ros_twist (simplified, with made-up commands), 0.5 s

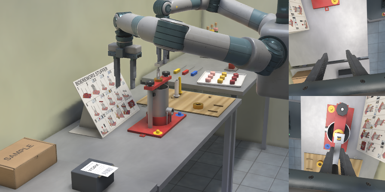R 623 -62 308, 0 -1 -100, 100 -3 0, 18. L 598 370 313, 0 0 -100, -100 3 0, 57. Camera -261 1982 884, 41 -85 -32, -90 -43 0

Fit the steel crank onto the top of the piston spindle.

right_twist: {linear: {x: 0.001, y: 0.000, z: -0.022}, angular: {x: 0.00, y: 0.00, z: 0.00}}
right_gripper: {position: 0.000}
left_twist: {linear: {x: 0.000, y: 0.000, z: 0.000}, angular: {x: 0.00, y: 0.00, z: 0.00}}
left_gripper: {position: 0.057}
